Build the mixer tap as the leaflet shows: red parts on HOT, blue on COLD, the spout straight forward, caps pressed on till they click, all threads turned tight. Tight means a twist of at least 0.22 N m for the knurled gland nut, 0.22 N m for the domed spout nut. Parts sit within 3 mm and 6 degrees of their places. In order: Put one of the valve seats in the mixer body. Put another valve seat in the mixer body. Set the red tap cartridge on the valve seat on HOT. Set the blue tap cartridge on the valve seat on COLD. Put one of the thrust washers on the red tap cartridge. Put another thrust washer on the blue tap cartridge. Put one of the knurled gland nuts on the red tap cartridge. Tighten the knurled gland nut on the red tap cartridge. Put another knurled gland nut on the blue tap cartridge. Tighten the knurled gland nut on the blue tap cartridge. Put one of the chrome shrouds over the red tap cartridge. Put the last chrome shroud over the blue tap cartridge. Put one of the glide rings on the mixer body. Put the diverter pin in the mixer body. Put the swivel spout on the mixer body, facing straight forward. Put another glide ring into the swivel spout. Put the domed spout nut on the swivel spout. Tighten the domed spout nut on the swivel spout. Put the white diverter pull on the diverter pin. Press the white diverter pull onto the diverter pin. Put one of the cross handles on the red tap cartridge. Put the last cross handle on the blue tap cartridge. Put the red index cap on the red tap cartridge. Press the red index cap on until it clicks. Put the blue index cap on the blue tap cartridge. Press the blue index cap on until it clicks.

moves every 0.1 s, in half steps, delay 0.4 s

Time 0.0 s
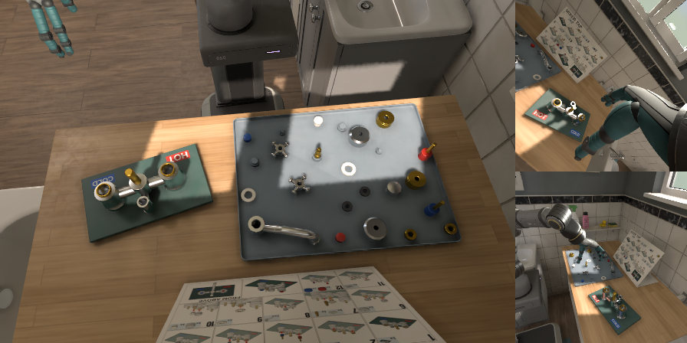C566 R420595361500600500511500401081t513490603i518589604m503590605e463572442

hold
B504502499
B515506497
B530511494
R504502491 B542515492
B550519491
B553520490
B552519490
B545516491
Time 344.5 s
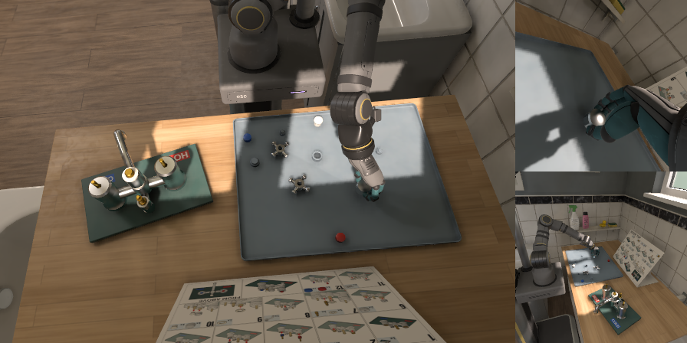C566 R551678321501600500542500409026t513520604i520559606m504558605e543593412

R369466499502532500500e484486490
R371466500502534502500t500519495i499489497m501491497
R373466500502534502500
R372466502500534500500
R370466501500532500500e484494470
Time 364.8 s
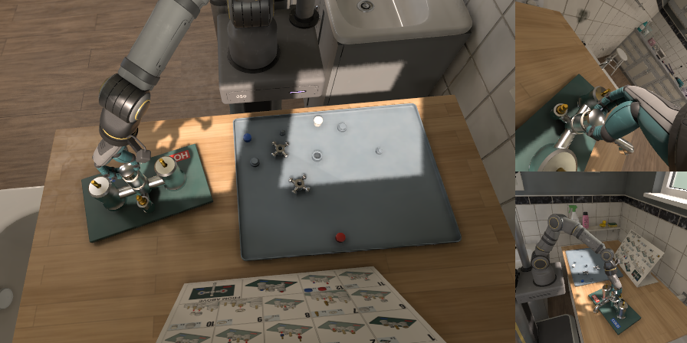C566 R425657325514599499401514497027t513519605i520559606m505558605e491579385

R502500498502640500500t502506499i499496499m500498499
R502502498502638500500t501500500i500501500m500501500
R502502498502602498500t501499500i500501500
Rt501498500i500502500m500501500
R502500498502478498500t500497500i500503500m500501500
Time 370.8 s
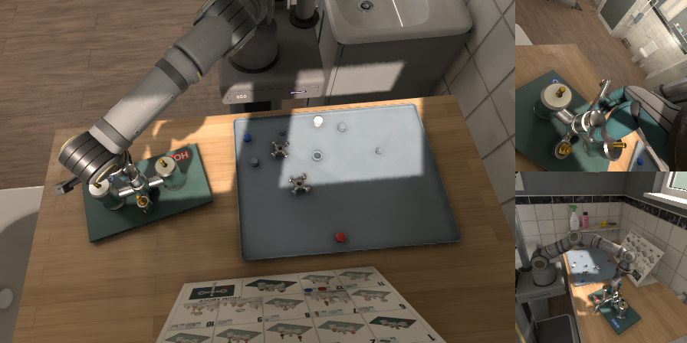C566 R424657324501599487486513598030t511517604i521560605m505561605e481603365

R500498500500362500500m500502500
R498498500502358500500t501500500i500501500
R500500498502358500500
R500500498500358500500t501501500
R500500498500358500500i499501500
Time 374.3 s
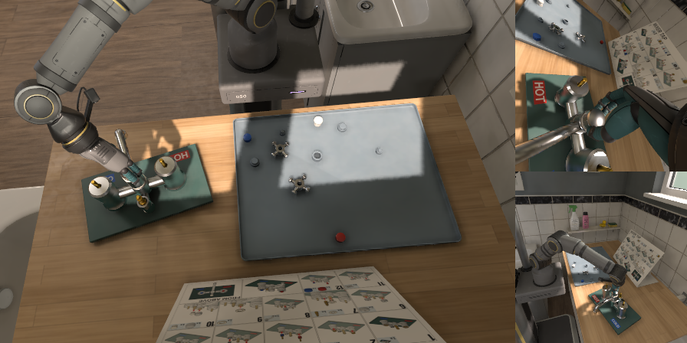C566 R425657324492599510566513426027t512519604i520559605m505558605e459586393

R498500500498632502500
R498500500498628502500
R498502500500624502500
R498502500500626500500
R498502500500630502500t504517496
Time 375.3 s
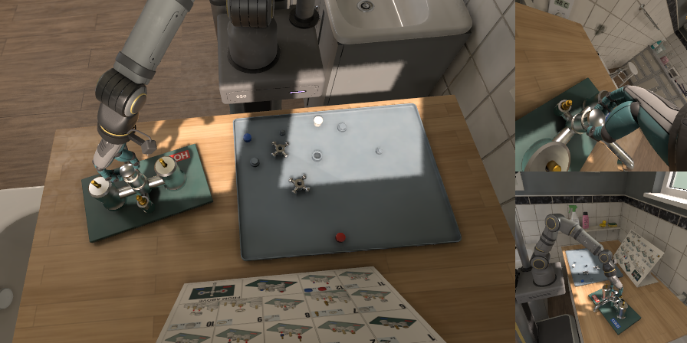C566 R425657325513599503404514476027t512519605i520559605m505558605e488577389

R500500500502640500500t503514497i499495499m501494498
R500500500502640500500t501505499i500498500m500498499
R500502500502634500500t501499500i500501500m499500500
R500502500502596498500t501498500i500501500m499500500
R502502500502546498500t501498500i500502500m500501500
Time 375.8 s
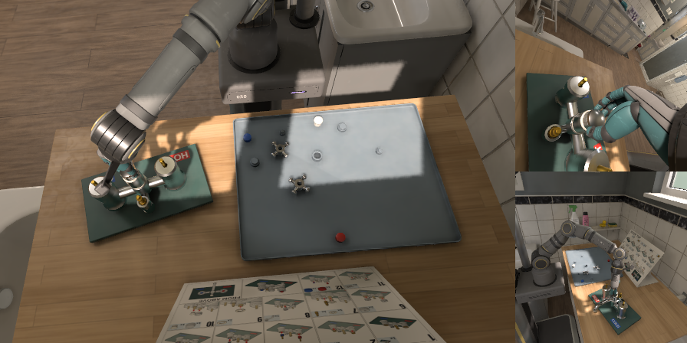C566 R425657325508599490433513573027t511518605i520559605m505558605e490593371

R502500500500474498500t501498500i500503500m500502500
R500500498500416500500t500497500i500503500m500503500
R498498500500380500500t500497500m500503499
R498498500502366500500
R498498500502362500500t501500500i500501500m501501500
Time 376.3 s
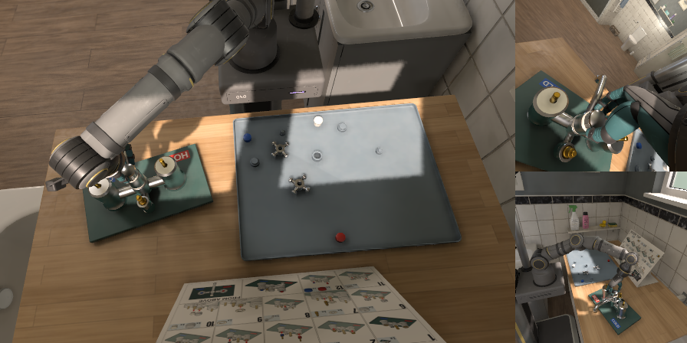C566 R424657324502599488483513598033t512516605i520561605m504561606e481603365

R500500498502362500500
R500500498500362500500
R500500498500362500500
R502500498498364500500
R503500497498364500500
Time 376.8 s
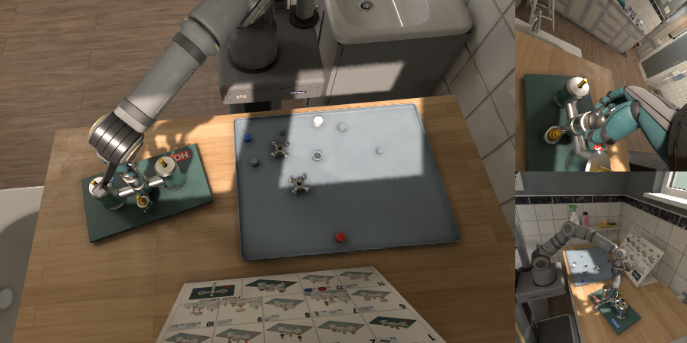C566 R424657324512599495409513540037t512514605i520563605m505564605e493587376

R501498496498370502500
R498496498498376502500
R498496500498378502500
R498496498498374500500
R500496498498370498500
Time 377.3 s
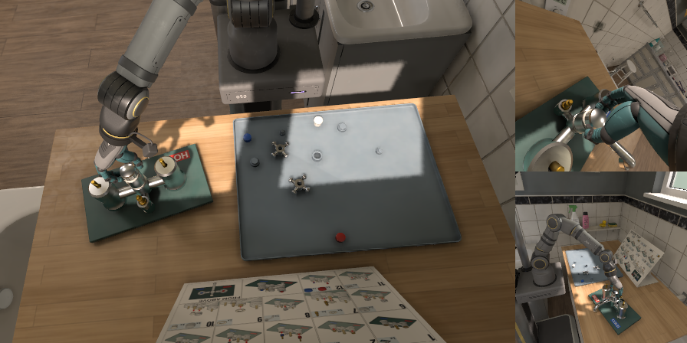C566 R425658324511599508420514441037t513514605i520564605m505564605e485576393

R501498496497366497500
R502498498497364497500
R502498498497362495500
R502498500499362496500
R500500502500364498500
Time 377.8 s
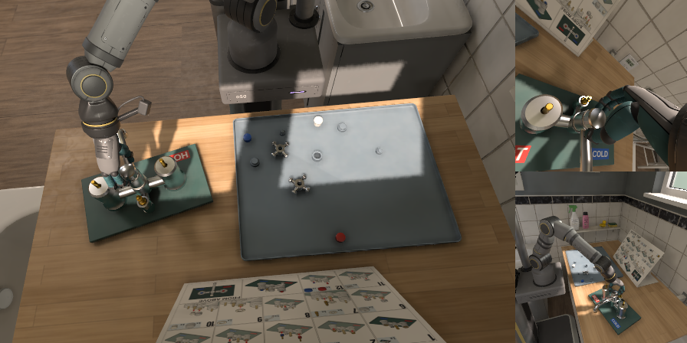C566 R425658325498599514504514401037t513514605i520564605m505564605e470578397

R500500502500364498500t500506500i500495500m500495500
R500500502500364498500
R500500502500390498500m500495500
R500500502502436498500t500500499i500501500m500495500
Rt500505499i499497499m500497499
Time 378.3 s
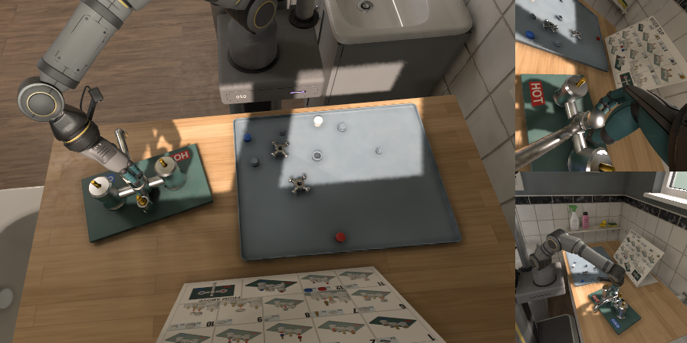C566 R425657324488599505588513455035t513515605i520563605m505563605e456591389

R500500502502494500500t501511498i499494499m500495498
Rt501516496i499491498m500493497
Rt501516496
R500500502500524500500
R500500500500566500500
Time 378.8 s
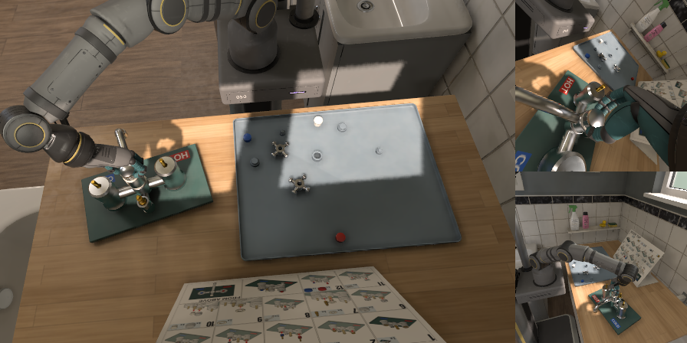C566 R425657324488599500599512503029t513519604i520561605m505559605e452602382

R500500500500602500500
R500500500500620500500
R498500500500626500500
R498500498500628500500
R498500498500628500500
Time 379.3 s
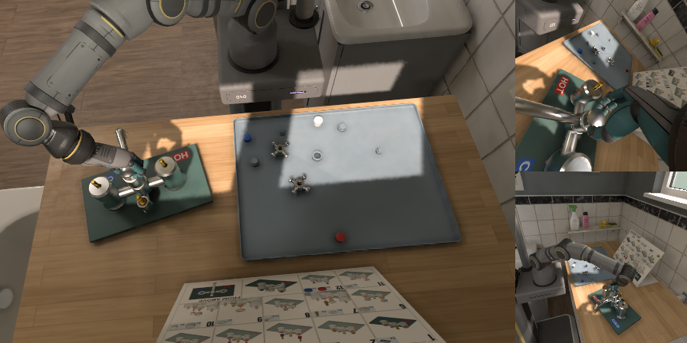C566 R425657324488599503595512473027t511520604i521560605m505559605e454595386

R498500500500628500500
R498500500500626500500
R498500500500626500500t504515497
R498500498498602502500
R500500498498560502500
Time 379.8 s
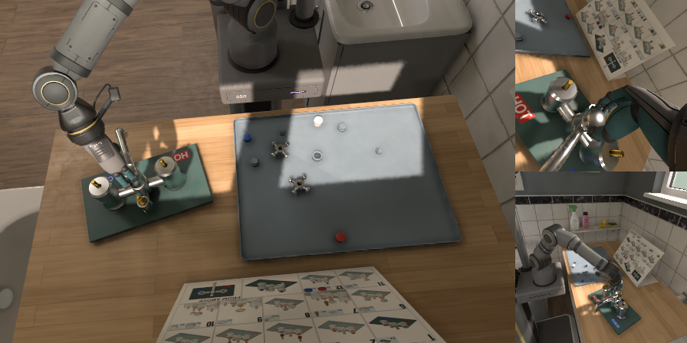C566 R425657324496599512531513406027t511520604i521560605m505559605e465581396

R500500498
R500500498500506500500
hold
hold
Rt505516496
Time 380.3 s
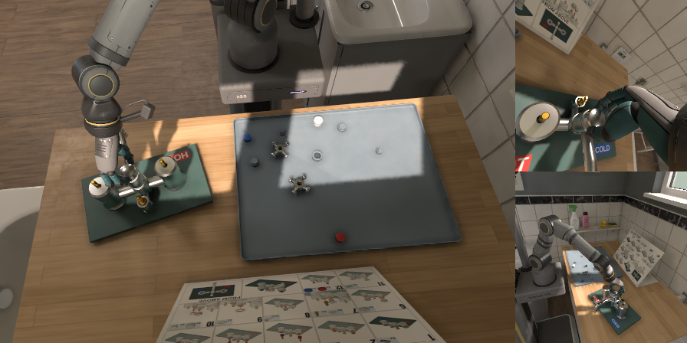C566 R425657325504599511467512406027t512519604i521559605m505559605e475575398

Rt505525491i498488497m500489495
Rt506534485i497483495m500484493
R500500498500506500500t506535485i497482495
R500500498500518500500t506536484i497481494m500482492
R500500498500528500500
R500500498500532500500
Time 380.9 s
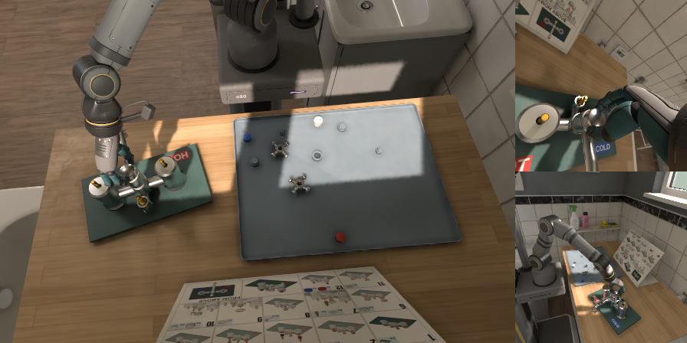C566 R425657325504599511467512406026t512520604i521559605m505559605e475575398

R500500498500534500500
R498500498500534500500
R498500498500536500500
R498500498500536500500
R498500498500536500500
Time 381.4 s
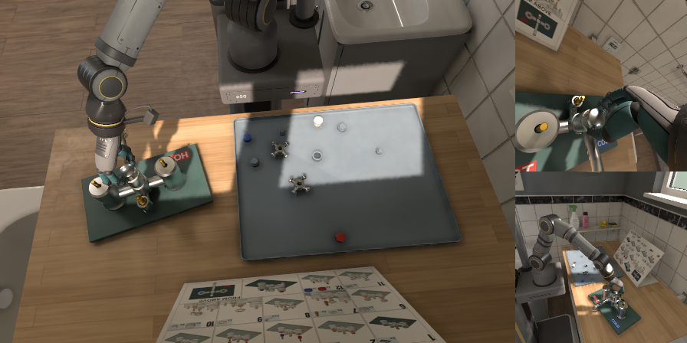C566 R425657325506599510450512414026t512520604i521559605m505559605e478575398

R498500498500534500500t508536483
R498500498500534500500
R498500498500534500500
R499500496500534500500
R499500496500536500500
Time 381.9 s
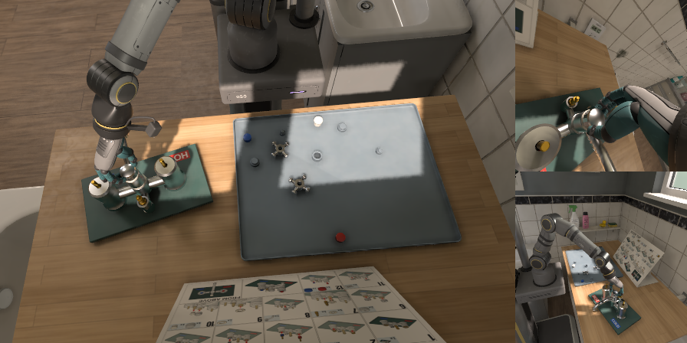C566 R425657325509599508429512430026t512520604i521559605m505559605e482575396

R499500496502536502500
R499500496502534502500
R498500498500534500500
R498500498500534500500
R498500498500536500500
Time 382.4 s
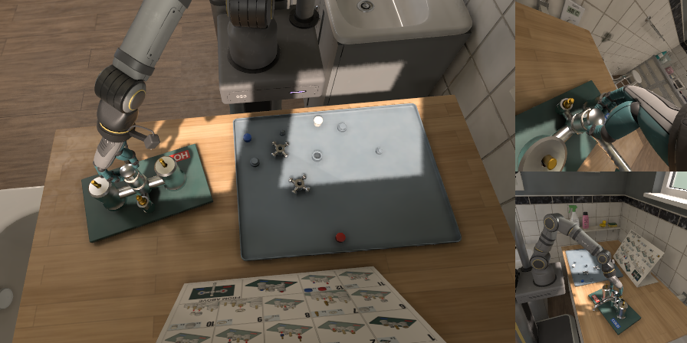C566 R425657325511599506413512452026t512520604i521559605m505559605e486576393

R498500498500536500500
R498500498500536500500
R498500498500534500500
R498500498500534500500
R498500498500534500500
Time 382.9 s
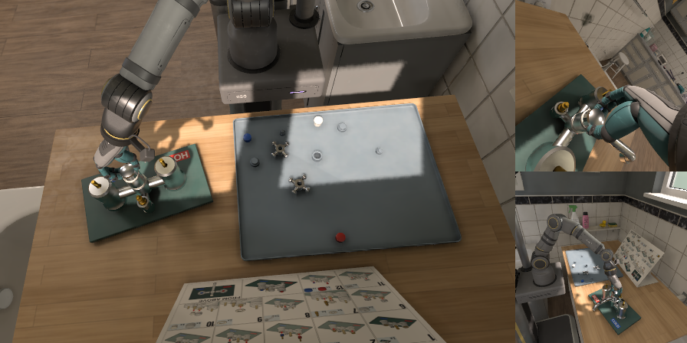C566 R425657325512599503404512476026t512520604i521559605m505559605e489578389

R498500498500536500500
R498500498500536500500
R497500497500536500500
R497502497500536500500
R498500498500534500500t509536483
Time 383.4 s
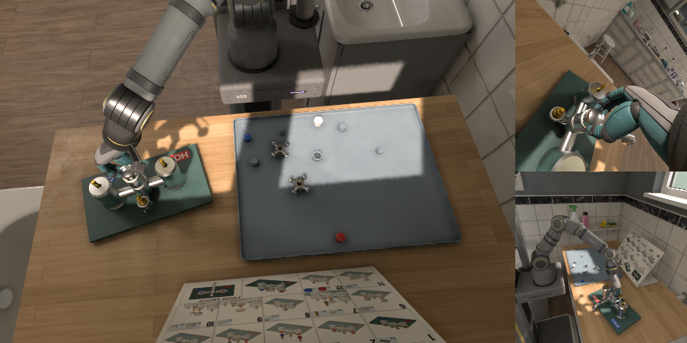C566 R425657325512599500401512502026t512521604i521559605m505559605e491580384

R498500498500534500500
R498500500500536500500
R498500500500536500500
R498502500500536500500
R498500500500536500500t511536483
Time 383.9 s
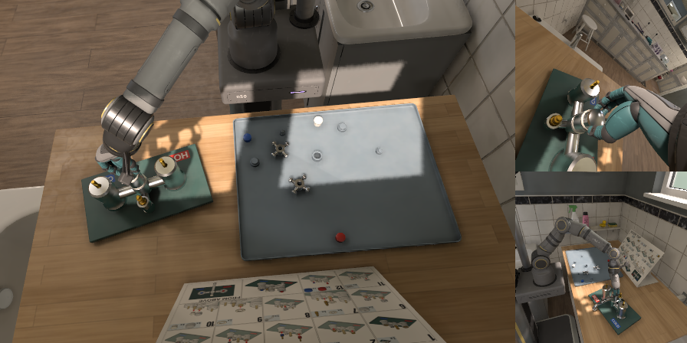C566 R425657325512599497405512527026t511520604i521559605m505559605e492584380

R498500500500532500500
R496500499500524500500
R496500499500518500500
R496500499500514500500
R496500499500514500500t513536483i496481494m499481492
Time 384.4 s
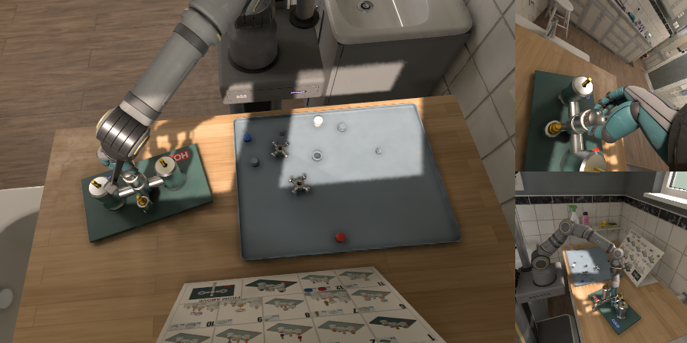C566 R425657325510599494415512551026t510520604i521559605m505559605e492588375

R498500500500512500500
R498500500500514500500
R498502500500514500500
R498500500500498500500
hold
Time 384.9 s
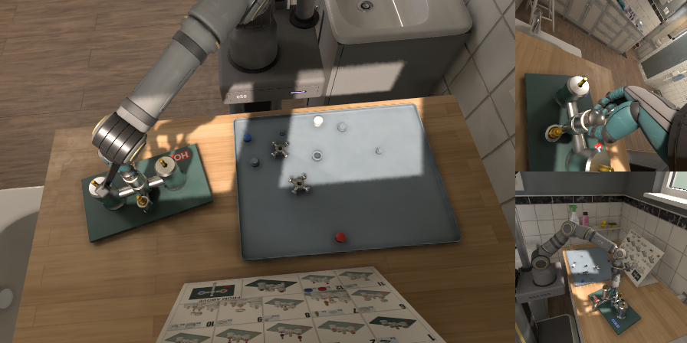C566 R425657324509599492421512560026t510520604i520559605m505559605e491590373

hold
hold
hold
R498500500500510498500
R498500500500516498500
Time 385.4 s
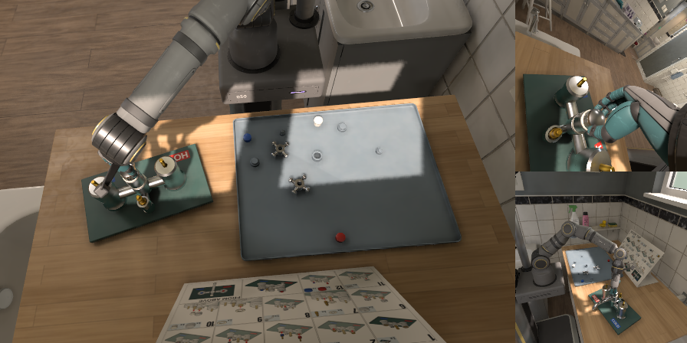C566 R425657324509599492421512560026t511520604i520559605m504559605e492590374

R498500500500520498500
R498500500500522500500
R500500500502522500500
R502500500502522500500t502533484i498481493
R508500502500520498500t491525488i499483494m501481492
R513498497498518500500t492506499i499486495m500484493
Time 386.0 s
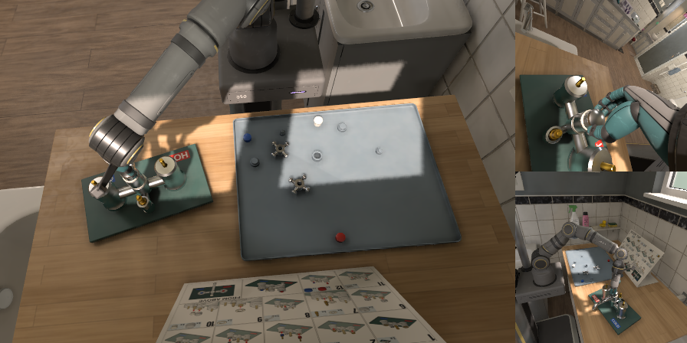C566 R425657324509599492426512566026t516521604i520559605m504559605e490591372

R512498494498520500500t493504500i499485495m500484493
R510500492500518500500t493505499i499484494m499483493
R510500492500514498500t494506497i498482493m499482492
Rt494507497i497481493
Rm499482491
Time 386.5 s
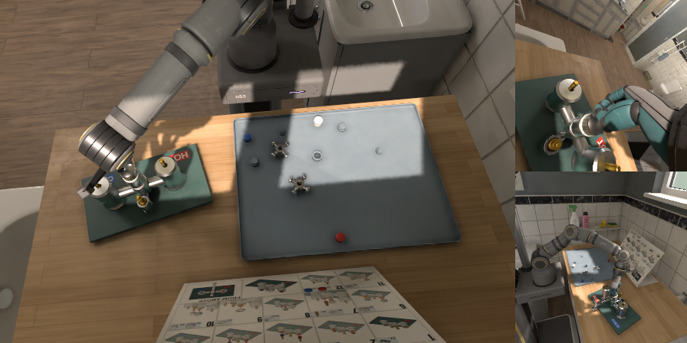C566 R423657325507599491437512577000t524550593i519552604m505552604e489594370

hold
R501500496500500500500t496508496i499480492m499481491
Rt496508495
Rt496509495i497479492
Rt496510494m501483491
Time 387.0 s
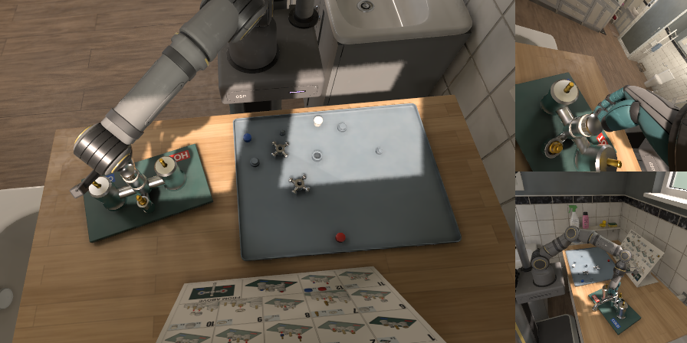C566 R424657326507599491444511582000t521550594i518553605m508552605e488595369

Rt495511494
Rt495512493
Rt495509495i491483493m502486493
R506498493t493502499i492487495m502489495
R503494497t493495502i495490497m503493497
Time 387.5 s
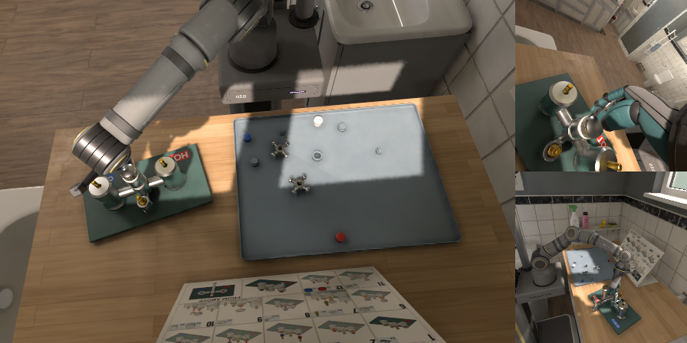C566 R423657326507599491444511582000t522549596i526551606m503547604e487595369

R501488496t494489505i499492498m504496499
R501482496t495497502i498488496m500492496
R501474494t497501501i498488496m499490496
R503472495500496500500t498503500i498491496m499491496
R503476495500482502500t499493503i499500499m500499498
R505484495501470504500t498477505i501512500m501512499
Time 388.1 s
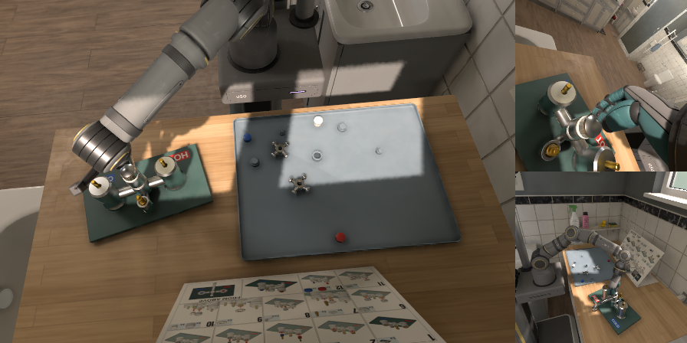C566 R423656327507599491444511582000t517545598i520550606m506548605e487595370

R503496497503462505500t498468505i500517500m501520501
R503498497503460505500i500517500m500519501
R505498495501460504500
R505498495501460504500
R503498497501460504500m500502500
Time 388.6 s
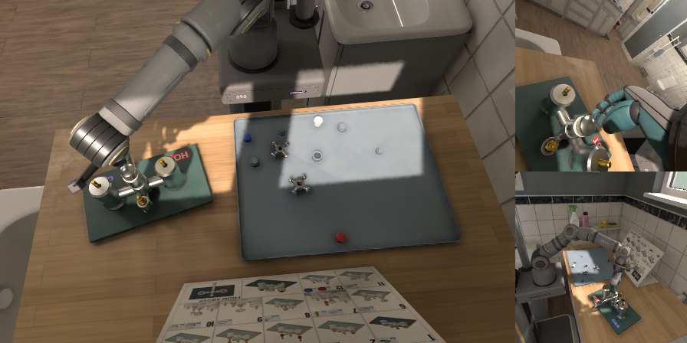C566 R424652326506599492435510575008t514533603i520553605m505552605e490591372

R503498497503460505500
R503498497501460504500
R505498495501460504500
R505498495501460504500
R505498497503460505500
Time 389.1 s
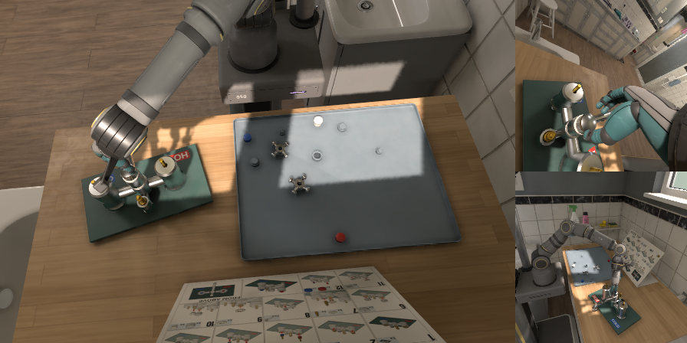C566 R424652325505600495414507551043t513512605i520567605m505567605e494586377

R503498497503460505500
R503498497501460504500
R503498497501462504500
R503498497502466502500
R503498497502478502500
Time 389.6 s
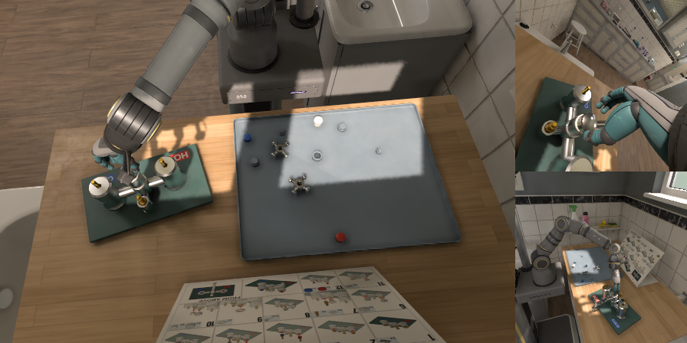C566 R425651324502600498403503522043t513511605i520567605m505567605e496581383

hold
R500500500500496500500
hold
hold
hold
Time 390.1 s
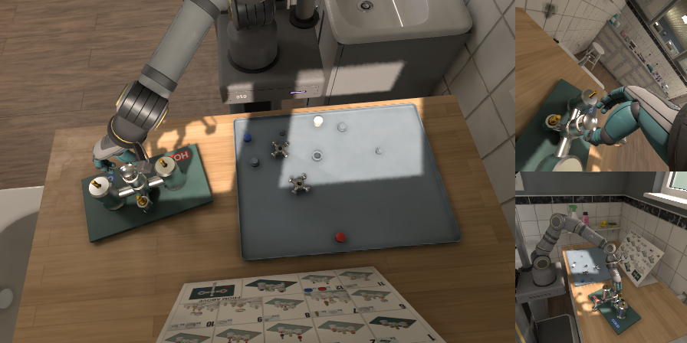C566 R426651323500600500400500497043t513511605i520567605m505567605e495578387

R498508500
R498516500
R496526501
R495528503
R495528503
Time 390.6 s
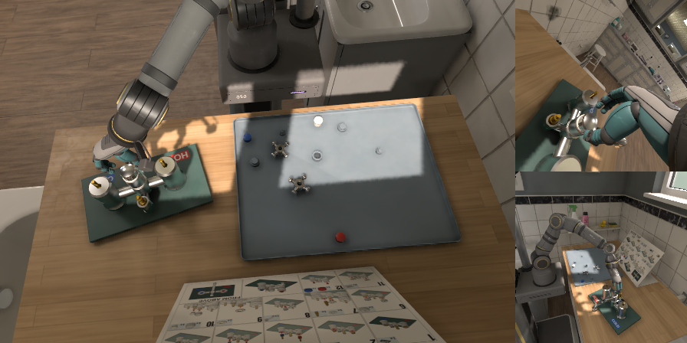C566 R426651324500600500400500496043t513511605i520567605m505567605e495578388

R496524501
R498516502
hold
hold
Rt500504500i500498500m500497500
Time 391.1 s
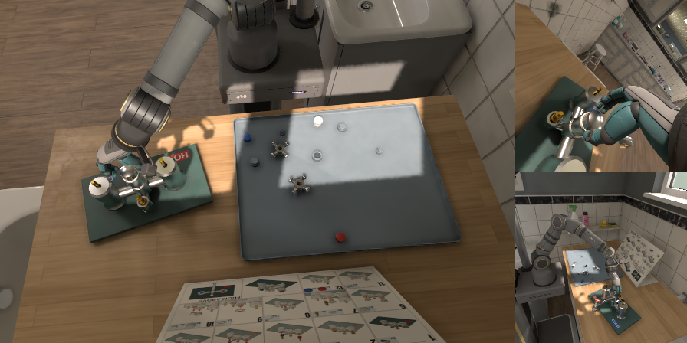C566 R425657324500600500400500497043t513511605i520567605m505567605e495580385

Rt500506500i500495500m500495500
hold
Rt500505500i500495500m500495500
Rt500504500i500496500m500495500
Rt500504500i500496500m500495500
R498500500t500499500i500496500m501500500
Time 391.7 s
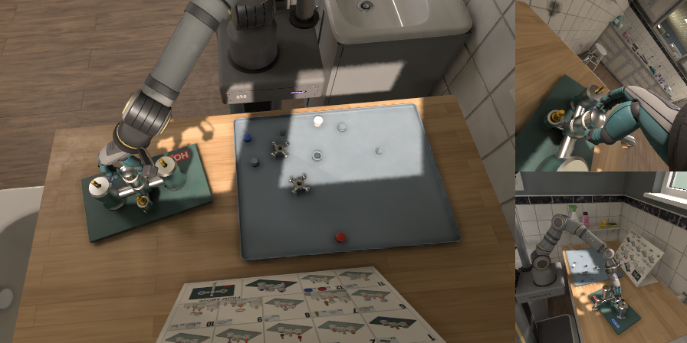C566 R425658324500600500400500497036t513515605i520564605m505564605e495580385

Rt500501500i500501500m500499500
Rt501514497i499495499m500493498
Rt502527491i499490497m499488495
Ri499489497
Ri499489497m499487495
hold
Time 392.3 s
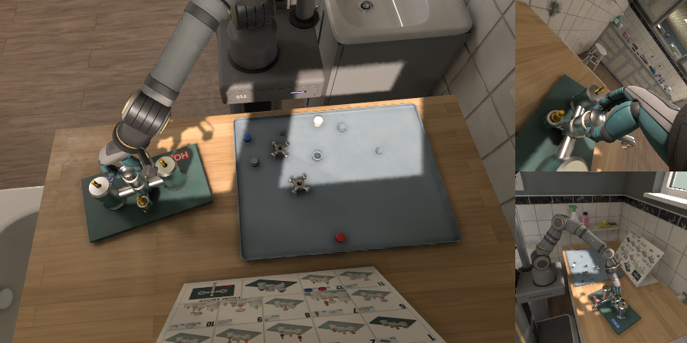C566 R425658324500600500400500497028t513519605i520559605m506559605e495580385

Rt502524492
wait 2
R498498500500510500500
R498498500500518500500
R498498500500524500500t502526491i499488497
R500500500500526500500t503530489i498487497m500485495
R500500500500526500500t505533487i498486496m500483494
R498500500500526500500t506534486i497485495m500483493
R498498500500526500500
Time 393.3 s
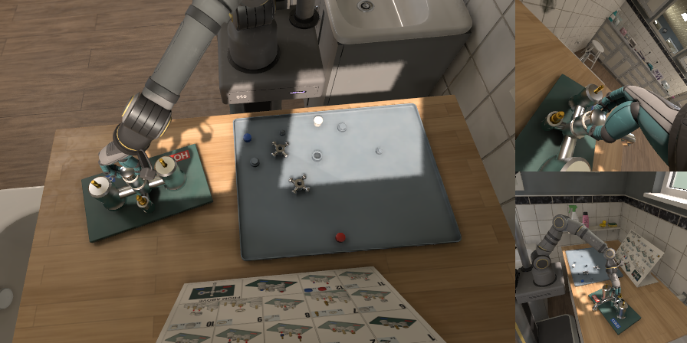C566 R425658324500600499400500505026t512520604i520558605m505559605e496581383

R498500502500526500500
R500500502500526500500
R500498502500524500500t511534486
R500498502500520498500
R500500502500516498500
